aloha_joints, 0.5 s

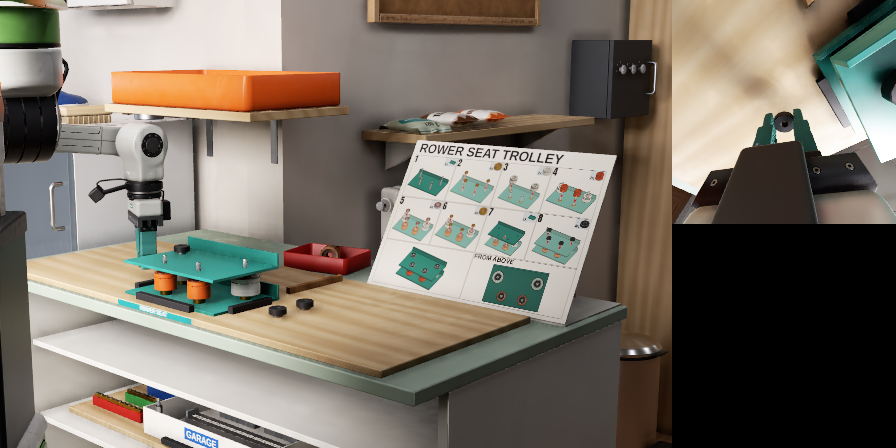R joints -30 84 96 84 -85 -84 19, 834 -128 44, 0 0 -100, -96 -28 0, 27. Torso joints 427. Base. Camera -1092 -309 449, 98 -9 -17, -9 -100 0
[-0.530, 1.474, 1.675, 1.473, -1.484, -1.458, 0.332, 0.28, 0.427, 0.000, 0.000, 0.000]

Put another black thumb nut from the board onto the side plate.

[-0.548, 1.562, 1.585, 1.563, -1.559, -1.555, -0.695, 0.16, 0.426, 0.000, 0.000, 0.000]
